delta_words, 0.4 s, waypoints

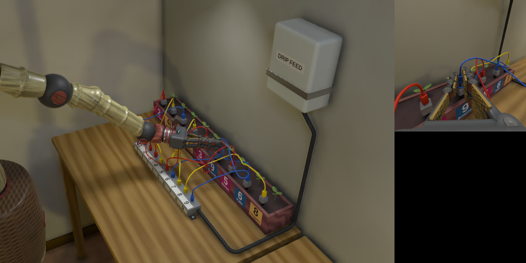R 105 974 1371, 99 13 -5, -4 -3 -100, 12. Base. Camera 1141, 2 56 83, 100 -3 0

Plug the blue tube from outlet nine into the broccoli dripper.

R down 7 near 2 cw 1 close 12 B500500500
